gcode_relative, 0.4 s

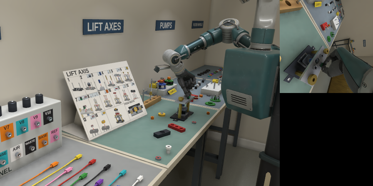R 451 -80 122, -42 -14 -90, 44 -90 -7, 2, tips 17 34 124, 17 58 125, 6 45 63, -10 43 56, -22 42 51. Base. Camera -512 930 504, 78 -57 -27, -58 -81 5

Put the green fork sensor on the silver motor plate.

G91 G1 X-0.6 Y0.1 Z-5.6 A0.4 B0.0 C0.0 S0.3
